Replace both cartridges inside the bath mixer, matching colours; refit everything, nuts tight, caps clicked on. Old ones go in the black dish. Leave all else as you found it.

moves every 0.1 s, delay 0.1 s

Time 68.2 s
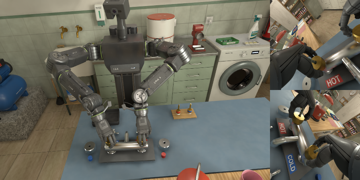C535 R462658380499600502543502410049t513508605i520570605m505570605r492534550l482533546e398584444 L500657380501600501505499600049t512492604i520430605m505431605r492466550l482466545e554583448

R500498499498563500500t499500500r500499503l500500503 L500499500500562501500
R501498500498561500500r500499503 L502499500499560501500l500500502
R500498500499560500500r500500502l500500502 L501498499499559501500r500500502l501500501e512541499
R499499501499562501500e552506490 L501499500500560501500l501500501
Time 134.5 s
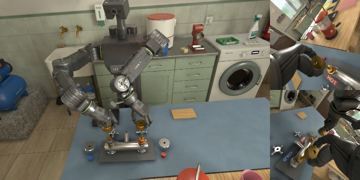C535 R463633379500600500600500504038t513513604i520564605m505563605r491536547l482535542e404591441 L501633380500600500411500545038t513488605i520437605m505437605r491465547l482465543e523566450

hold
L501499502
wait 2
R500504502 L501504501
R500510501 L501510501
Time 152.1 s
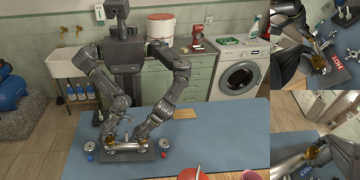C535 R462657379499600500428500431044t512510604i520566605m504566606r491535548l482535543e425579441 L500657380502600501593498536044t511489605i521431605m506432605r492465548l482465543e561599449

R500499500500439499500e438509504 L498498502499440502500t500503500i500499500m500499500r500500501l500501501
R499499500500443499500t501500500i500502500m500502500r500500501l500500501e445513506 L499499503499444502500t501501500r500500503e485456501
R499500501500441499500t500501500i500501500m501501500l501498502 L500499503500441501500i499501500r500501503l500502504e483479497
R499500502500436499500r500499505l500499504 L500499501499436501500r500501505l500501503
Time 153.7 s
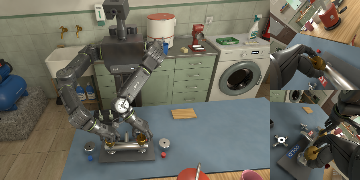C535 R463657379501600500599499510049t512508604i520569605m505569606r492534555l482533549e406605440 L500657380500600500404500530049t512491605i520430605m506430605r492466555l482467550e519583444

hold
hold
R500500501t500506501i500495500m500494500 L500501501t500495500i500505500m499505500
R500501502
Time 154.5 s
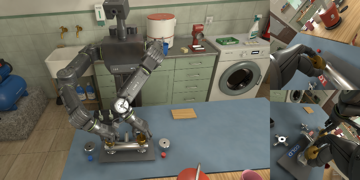C535 R463657379500600500599500511041t512510605i520564606m505564606r492534555l482533550e406605439 L500657380500600500404500529041t512489605i520435606m505435606r492466555l482467550e518583444

R500500501500523500500t502519497i499493499m500492498r500500497l500500498 L501501502501523500500t502480496i499507498m500507497r500500497l501500498e523494499
R500500501500545500500t502521496i499492499m500491497l501500498 L501500501500545500500t501479496i499508499m500508498l501500498e544487500
R500499501499560500500t502521496i499490498m500490497l501501498 L501500501500560500500t501479496i499510499m500509498l501500498e562493500
R501499501499565500500i499489498m500489497r500500498l501501498 L501500501500565501500r500500498l500500498e572505502
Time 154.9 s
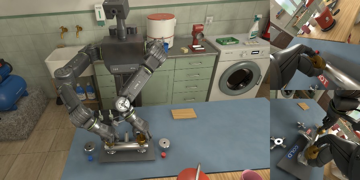C535 R462658379499600500600501490039t512513604i520564605m505564605r492534553l482533548e401604441 L500658380500600501412500548038t513487604i520436605m505436605r492466553l482467548e524581444

R501499502499562499500r500500498 L501500501500563501500i499510498r500500498l500500498e569512505
R500499502499559498500m499489497r500500498l500500498 L501499500500560501500t500480496r500500498l500500498
R500500503500557498500e514469500 L501500501499558501500
R500499502500561499500r500500498l500500498e518488496 L500500501500561501500r500500498l500499498
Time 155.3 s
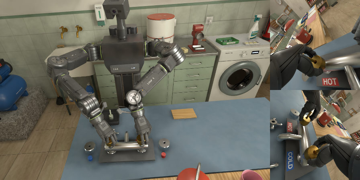C535 R462658379499600500562501422038t511513604i520563605m505563605r492534551l482534545e397585444 L500658380500600501473499596038t514487605i520436605m505436605r492466550l482467545e550582447

R500499501499565500500 L500500502500564501500
R500499501498565500500 L500500502500565500500
R500499501498563500500t504519496r500501498l500501499e542501489 L501500501499562501500r499499499l500499499
R500499501499561500500e550500490 L500500500499560501500e516540499
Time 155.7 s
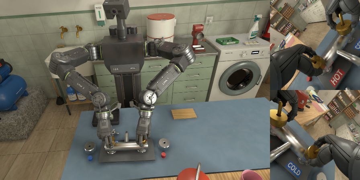C535 R462658379500600501496501400038t511513604i520564605m505564605r492534549l482534544e406585441 L500658380501600502543498590038t512486604i520435605m505435605r492466548l482466544e561587450

R500499501500561501500 L500500500499561501500
R500500502500563501500e562504493 L500500501500563501500
R500501503501567502500e577500500 L500500501500567502500m500510498r500499499
R500500503500563501500t504521496r500501499e584496506 L500500502501564502500
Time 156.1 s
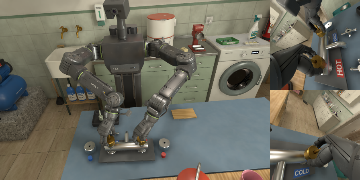C535 R462658379501600500439500420038t512512604i520563605m505563605r492535548l482535543e418585439 L500658380502600500587498550038t514486605i520435605m505435605r491466548l482465543e562598449

R502498502500545501500e567498509 L499500502501545503500
R502498501499523500500 L499500503501524502500t498481495i499512498r500499499
hold
hold
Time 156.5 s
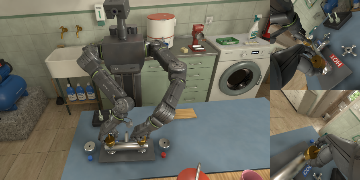C535 R462658379500600500406500466038t511512604i520563605m505563605r492535547l482535543e440583442 L500658380500600500600500494038t513486604i520435605m505435605r492464547l482465543e549606444

hold
R501498502t504519497i499492499m500491498 L500499501t501482497i499509499m500509498
R501498502501497500500t502509499i499496499m500496499 L500498501499496500500t501492499i499504499m500504499
R500498501501477500500t500499500i500500499m500500499e478494497 L500498501499477499500t500501500i500499500m500499500
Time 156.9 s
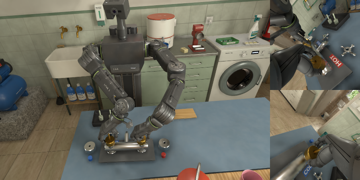C535 R462658379500600500406500467038t511512604i520563605m505563605r492535547l482535543e441583442 L500658380500600501600500493038t511486604i521436605m505435605r492464547l482465543e549606444

R500498501501455500500i500501500m500501500e455489496 L500498500499455499500
R501498501500439500500t500498500i500501500m500502500e434493496 L500498501500439499500t500502500i500499500m500498500e543471515
R502498502500434499500t499499500i500502500m500502500e427502498 L499498502500434501500t500502500i500499500m500498500
R501499502500437499500t499497500i500504500m500504500e430511500 L498498503499437502500t500504500i500497500m500496500e505442508
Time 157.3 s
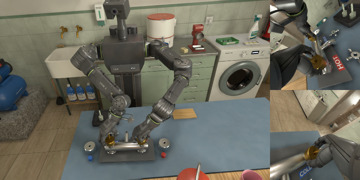C535 R462658379499600500432500427043t512509604i520565605m505565605r492535547l482535543e423579441 L500658379502600501591498541043t511488604i521433605m505433605r492464547l482465543e561598449

R500499501500441499500t500498500m500503500e438515503 L499498503499441502500i499497500m500497500e489442504
R500499501500443499500m500503500r500500501l500500501 L500499503499444501500i499498500r500500501l500500501e482461499
R500500501500439499500t501500500i500501500r500500503 L501499502500439501500t501501500r500502505l501502502e481483496
R500500502501434500500t501501500i500501500r500499503l501498503 L500499500499434501500t501500500r500501504l500502504
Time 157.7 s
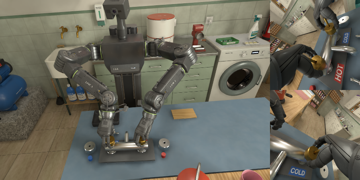C535 R462657379499600500486500401048t511508604i520568605m505568605r492535547l482535543e408582441 L500658380501600501552498585049t511491604i520430605m505430605r492464547l482465543e559584450

R500500502500434500500m501501500r500499505l500499503 L500497499498434501500r500502504l500501503
R499499500499438499500 L499498499498437500500r500500504
R499499499499441499500l500498503e484537500 L499498501499439499500r500500504l500499503e454504487
R500499499500441499500r500500502l501499503 L500499502500439499500e448505488
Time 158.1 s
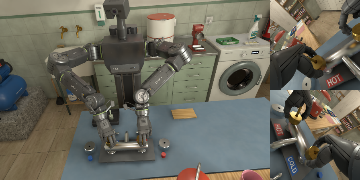C535 R463658379498600501556502417049t512508604i520569605m505570605r492534552l482534547e396587444 L500657380499600501482499598049t512491604i520430605m505430605r492466552l482467547e551582447

R500499500501439499500l500500501 L500499502500438499500l500500501
R501500502501434498500r500500502l500500501 L501501503501434499500l500500501e431507494
R501500503500437498500l500500501 L500501504501438499500e421502500
R502500503500455497500 L499498503500456500500t501499500e437499502
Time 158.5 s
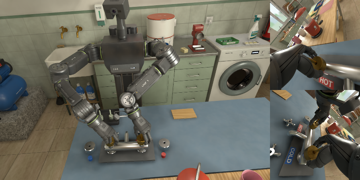C535 R462657379498600501598502481049t512508604i520569605m506570605r492534555l482533549e401604441 L501658380500600501417500556049t512492604i520430605m505430605r492466555l482467549e527584443

L497496502499477500500l501501501
hold
L500499503
hold
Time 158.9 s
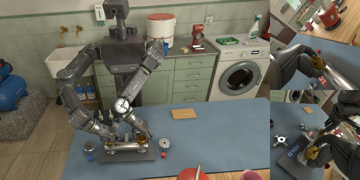C535 R463657379501600500599499510049t512508604i520569605m506570605r492534555l482533550e406606439 L500657380500600500405500530048t513491604i520430605m505430605r492466555l482467550e518583444

Rt500502500i500499500m500499500 Lt500499500i500501500m500501500
Rt500506500i500495500m500495500 Lt500495500i500505500m500505500
R500500502 L501500502
Rt501500500i500495500m500495500 Lt500495500i500505500m500505500
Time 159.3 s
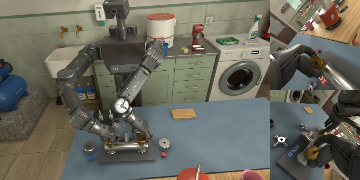C535 R463657379500600500599500510044t512511604i520566605m506567605r492534555l482533550e406606439 L500657380500600500404500529043t513489604i520433605m505433605r492466555l482467550e518583444

R501500502t500499500i500495500m500495500 L501500502t500501500i500502500m500505500
Ri500501500m500495500 Lt500499500i500501500m500501500
Rt500506500i500499500m500499499 Lt500490499i499504500m500503499r500500499l500500499
R500500501500516501500t501515499i499496500m500497499r500500498l500500498 L501501502501516500500t501482497i499507499m500506498r500500497l500500498e516498499
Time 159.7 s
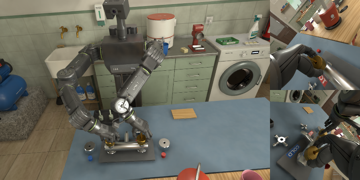C535 R463658379500600500599500510042t512509604i520565605m506563606r492534555l482533550e407606439 L500658380500600500404500529041t513489604i520435605m505435606r492466555l482467550e518583444

R499500501499539501500t502522497i499491499m499493498l501500498e467485509 L501500501500539500500t501479496i499509498m500508497e538490499
R500500501499557501500t502520497r500500498 L502500501500557500500i499510498l501500498e559491500
R501499502499564500500t502517497m500492498r500500498l501501498 L501500501500564501500t501479496i499510498m500509498r500500498l501499498e570501502
R501499502499563498500t502518496i499490498m500491497r499500498 L501500501500563501500r500500498e570511504
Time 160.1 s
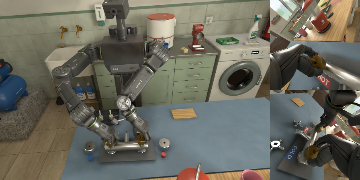C535 R462658379498600500595502468038t512513605i520565605m505564605r492534553l483533548e396598443 L500658380501600501425500566038t514487604i520435605m505436605r492466552l483467548e534580444

R501499502499559498500r499500498l500500498e504451505 L501499501500560501500t500480496r500500498l500500498
R501500503499555498500r500500498l500500498e510469501 L501499501499557501500
R501499502500558499500r500500498e516485497 L500500501500559501500r500500498l500500498
R500499501499564500500 L500500502500564501500
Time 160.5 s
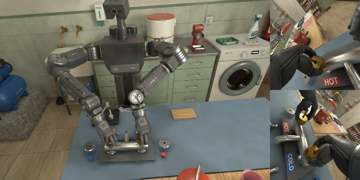C535 R462658379499600501554501416038t510514604i520564605m505564605r492534550l482533545e397586444 L500658380500600501483499599038t514487604i520435605m504437605r492466550l482467545e552582447

R500499501498567500500t506517497m500490498r500501498l500501498 L500500502500566501500
R501499501498565501500 L501500501499564501500t500480496r500499498l500499499
R501499501498562500500e548500489 L501500500499561501500e518538502
R501499501499561501500r500501498l500501499 L500500500499561501500
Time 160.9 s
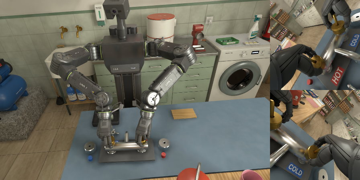C535 R462658379500600501492501400038t511514604i520564605m505564605r492535549l482534544e405585442 L500658380501600502546498589038t513486604i520435605m504435605r492466548l482466544e560586450

R500499502499562501500e559504492 L500500501500563501500
R500500503501566501500e572500497 L500500501500566502500t499481496i499512499r499499499l500499499
R500501503501567501500e587496505 L500500501501567502500
R501498502500551501500e573497508 L499500502500551503500
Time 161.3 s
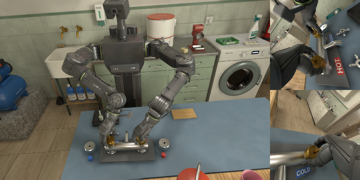C535 R462658379500600500429500429038t512513604i520564605m505563605r492536547l482535543e422585439 L500658380502600500593498538038t514486604i520435605m504436605r492465547l482465543e560601448

R502497501498529501500 L499500503500530502500
R502497501499511500500
R501498501
hold
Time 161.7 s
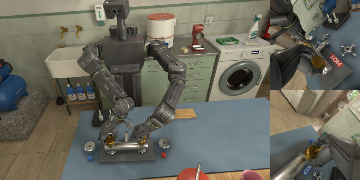C535 R462658379500600500406500467038t512513604i520564605m505563605r492536547l482535543e440583442 L500658380500600500600500494038t513486604i520435606m504435605r491464547l482465543e549606444

hold
hold
R501498501t503511499i499495500m500495499 L500499501t500489498i499506499m501506499
R501497501500496500500t500501500i500499500m500499500 L500499501500496500500t500499500i500501500m500501500
R500497501500477500500t500499500i500501500m500501500e480491498 L500498501500477500500t500501500i500499500m500499500
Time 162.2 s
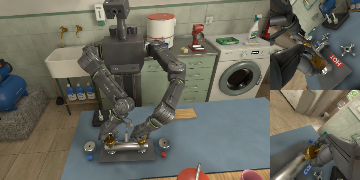C535 R462658379500600500406500467039t511513604i520564605m505563605r492536547l482535543e440583441 L500658380500600500600500493038t512486604i520435606m505435605r491464547l482465543e549606444

R501498500501455500500t500499500i500502500m500501500e457488497 L500498501500455499500t500501500i500498500m500498500
R501499501501439500500t500499500i500502500m500502500e437492496 L500498501500439499500t500502500i500498500m500498500e542471517
R502498502501434499500t500498500i500503500m500503500e426506497 L499498502499434500500t500503500i500498500m500498500
R501498502500436499500t500497500i500503500m500504500e428514500 L498498503499437502500t500504500i500497500m500497500e506443508
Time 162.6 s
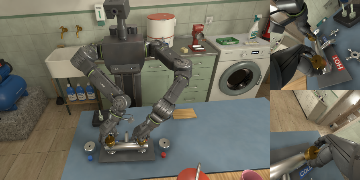C535 R462658379499600501432500427044t511510604i520566605m505566606r492536547l482535543e423580440 L500658379502600501591497541044t512488604i521432606m505433606r491464547l482465543e561598449

R500498501500441499500t500498500 L498498503499441502500e489443504
R500498500499443499500r500500501l500500501 L499499503500444502500r500501502l500501501e483460500
R500499501500439499500t501501500r500500503l500499503 L501499502500439501500t501500500i499500500r500501505l500502504e481483496
R500499502501434500500r500499503 L501499500499435501500i499501500r500501504l500501503
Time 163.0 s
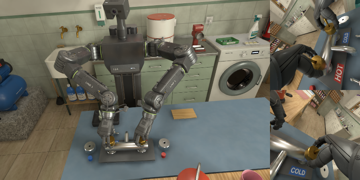C535 R462658379499600500493500400049t511508604i520569605m505569606r492536547l482535543e405583442 L500658380501600502545498589049t512492604i521429606m505430606r491465548l481465543e558583450

R500500501500434500500r500498505l500498504 L500498499498434500500l501502503
R499498499499437499500i500501500r500499503l500500503 L499497499498436500500r500500502l501501503
R499498499499441499500r500500503e483537500 L499498501499439499500e454503487
R500498499500442499500r500500502l500500501 L500499502499440499500m501500500r500500502e448504488
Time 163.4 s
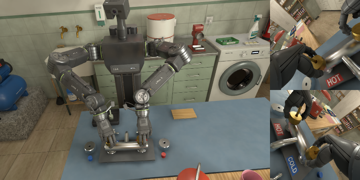C535 R463658379498600501562502422048t512509604i520569605m505569606r492534552l481534547e395590444 L500658380499600501474499596049t512491604i520430606m505430606r491466552l482468548e547583446

R500499500500441499500l500500501 L500499502500440499500r500500502l500500501
R501499501501436498500r500499502l501499502 L501501503501436499500l500500501e434508493
R501500502501437498500 L500501503501437499500r500500502l500500501e423504500
R502499503500454498500r500500501 L499499503500454500500e435499502
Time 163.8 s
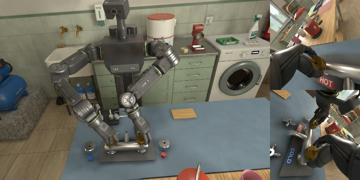C535 R462657379497600500595503470048t512509604i520570605m505569606r492534554l482534549e397601442 L500658380500600500424500565049t512492604i520430606m506430606r491466554l482468549e534584443

R502499503500475498500 L497496502
hold
L500498503
R501500502
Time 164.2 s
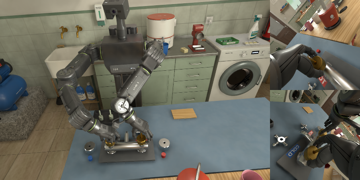C535 R463657379500600500599500510048t512509604i520570605m505569606r492534555l482533550e407606439 L500658380500600500405500530049t512492604i520430606m506430606r491466555l482468550e519583444

hold
hold
R500500502t500503500i500497500m500496500 Lt500497500i500502500m500504500
R500500502t500505500i500495500m500494500 L501500502t500495500i500504500m500505500
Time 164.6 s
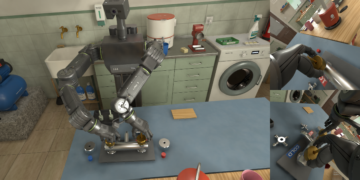C535 R463658379500600500599500510048t512509604i520570605m505569606r492534555l482533550e407606439 L500658380500600500404500530049t512491604i520430606m506430606r491466555l482468550e518583444

Rt500505500i500495500 Lt500495500m500505500
Rt501500500i500495500m500494500 L501501501t500495500i500505500m500506500
R501500502i500495500m500499499 Lt500501500i500506500m500501500
R500500502499504500500t501505500i500498500m500497499 L501500501500503500500i500506500
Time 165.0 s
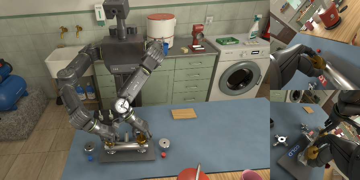C535 R463658379500600500599500510041t512510605i520564605m505564606r492534555l482533550e407606439 L500658380500600500404500530041t513489605i520435606m506435606r491466555l482468550e518583444

R500500501499523501500t501514498i499496499m500495498r500500498l500500499 L501500501500522500500t500494499i500502499m500503499e523497498
R499500501499545501500t501521497i499493499m500492498l500500498e463482511 L501500501500544500500t501485498i499505499m499507498r500500498l501499499e544489500
R500499501499559500500t502521496i499491498m500491497r500500497 L500500502500559500500t501480497i499507499m499509498l501500498e563493501
R501499502499562499500m500490497l501500498 L500499502500563500500t501479496i499508498r500500498l501500498e569505502
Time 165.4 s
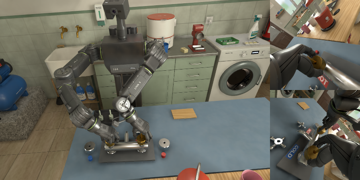C535 R462658379498600500599502490039t512513604i520564605m505563605r492534554l482533549e401604441 L500658380500600501412500547040t513489604i520436605m505437605r491466555l482467549e524581444

R501499502499560498500t503518496r500500498l501500498 L500499501500561501500t500479496i499509498m500509497r500500498l501500498
R500499503499557498500r500500498e507455503 L501499500500558501500t499481496i499511498r500500498l501500498
R500499503500555499500r500500498l500500498e511474500 L501499501500557501500r500500498l500500498
R500499503499559499500 L500499501500560501500i500510498r500500498l500500498
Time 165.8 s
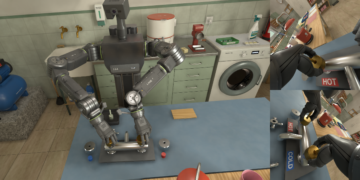C535 R462658379498600500570501428038t510513604i521564605m505563605r492534551l483533546e395589444 L500658380500600501463499593038t514487604i519436605m505437605r492466552l483467547e545582446

R500499502499565499500t506518497r500500498l500500498 L500499502500565501500
R500498502498567500500 L500499502500566501500t499480496r500500498l500499498
R501498502498564500500e543501488 L501499501499563501500
R501498502499561501500i498489498r499501499l500501499e550500489 L501499501499560501500
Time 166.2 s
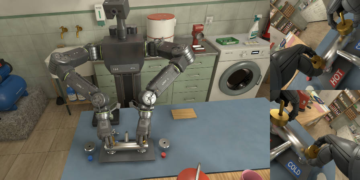C535 R462658379500600501498501400038t511514604i521565605m505564605r492533549l482533544e405585441 L500658380501600502542498591038t512486604i520435605m505436605r492466550l482467544e560587450

R501498502499561501500 L501499500499561501500t500481496r500499498l500499499
R500499502500563501500e561504493 L501499501500563502500
R500500503500567501500e575498499 L501499501500567502500
R500500503500565501500r500501499l500501499e585495506 L500499502501565503500
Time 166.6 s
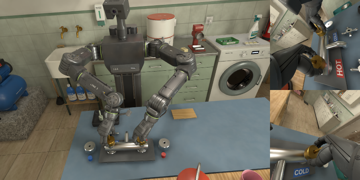C535 R462658379500600500441500419038t512513604i520564605m505563605r491534548l482534544e418585439 L500658380503600501586497551038t513486604i520435605m505436605r492465548l482466543e562598449

R501498502499547501500e569496508 L500499502500547503500
R502497501t501519496m499492498r500501499 L499499502501526502500
Lt498483496i498512498m500511497r500499499
R501498502
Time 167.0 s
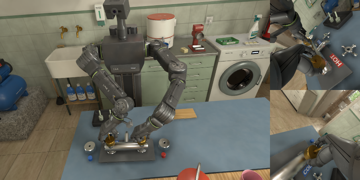C535 R462658379500600500406500465038t512513604i520564605m505562605r492535547l482535543e439583441 L500658379500600500600500495038t513486604i521434605m505435605r492465548l482465543e549606444

hold
Rt504518497i499491499r500501500 Lt499483497
Rt502508499i500496499m500496499 L500498502t499492499i500505499m500505499
Rt500499500i500499500m500499500r500499500 Lt501500500i500499500m500499500
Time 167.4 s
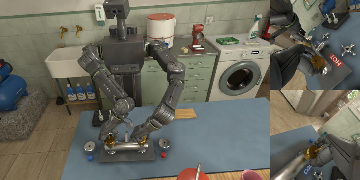C535 R462658379500600500406500467038t512513604i520564605m505563605r492536547l482535543e440583442 L500658380500600501600500493038t513486604i520435605m505436605r492464547l482465543e548606444

R500498501500487500500i500501500m500501500r500499500e488497498 L500497502499487500500t500501500
R500497500500467500500t500498500i500501500m500501500e468490497 L500497502499467500500t500501500i500498500m500498500
R500498500500447500500t500498500i500502500m500502500e447488497 L500498502499448500500t500501500i500498500m500498500
R501498501500437500500t500497500i500503500m500503500e432499497 L500498502500439501500t500503500i500497500m500497500e538468515
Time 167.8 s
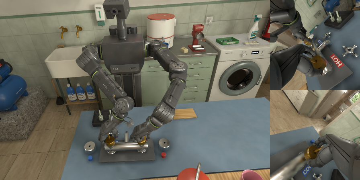C535 R462658379499600500414499449043t512511604i520566605m504565606r492535547l482535543e432580441 L500658379501600500599499513043t513488604i520432605m505433605r492464547l482465543e557603447

R501498501500436500500t499497500e429506500 L499499502500438501500i500497500
R500499501500438499500e434512502 L499499502499441501500t500503500i500498500r500501501l500500501
R499499500500441499500t500499500e441514505 L499499503499444501500t500501500i500501500r500501503l500500502e490455502
R499500501500441499500m500502500r500499502l500499501 L499499503499444501500i500501500l500501502e488476499
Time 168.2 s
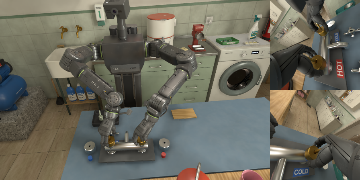C535 R463658379499600500470500405048t511508604i520569605m504568606r492535547l482535543e410582441 L500658379502600501567498574048t513491604i520429605m505431605r492465548l482465543e561587450

R499500501500441500500t501501500r500499505l500498504 L500498502499442501500r500501505l501502505
R499499501500441500500r500499504l500499503 L500498500499442501500
R500499501500442499500m501500499l500500504 L500498499499443501500r500500503l500500503
R499499500500444499500r500500502l501500503 L500498500499444500500r500500502l500500502e463499488
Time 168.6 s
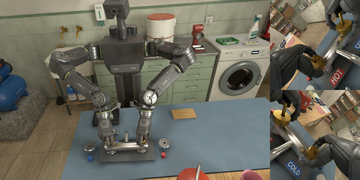C535 R463658379498600501536501407049t512508604i520569605m504570606r492534551l482533546e398585444 L500658380500600501510499600048t513491604i520430605m505431605r492466553l482467548e555584448

R499500500500444499500m501500500l501499503e486536500 L500499500499445499500
R499500500500443499500r500500502 L500499501500444499500r500500502e452500489
R500500500500440499500r500500502 L500500502500441499500
R501499501500436499500l500500501 L500500503500437499500e436505492
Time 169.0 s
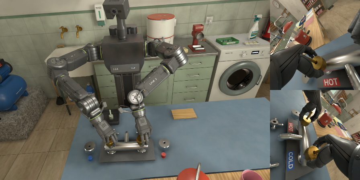C535 R462658379498600500580502440049t512508604i520569605m506570605r492534553l482533549e394594444 L500658379500600500456500590048t513491604i520430605m505431605r492466555l482467550e545584445

R501500502500433499500r500500502 L501501504501435499500e423500498
R502500503500438499500r500500501 L500500504501441499500e416498504
R502499503500458499500 L498496502500459500500e436500506
R502499503500478499500 Lt500498500
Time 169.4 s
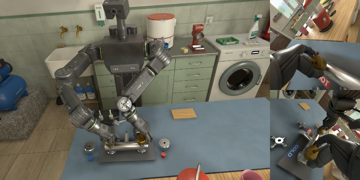C535 R462658379499600500599501516049t512508604i520569605m506570605r492534555l482533550e411606439 L501659380501600501406500533049t512493604i520430605m505431605r492466555l482467550e518583444

R501499503
Lt500499500
L500500502500500500500
hold
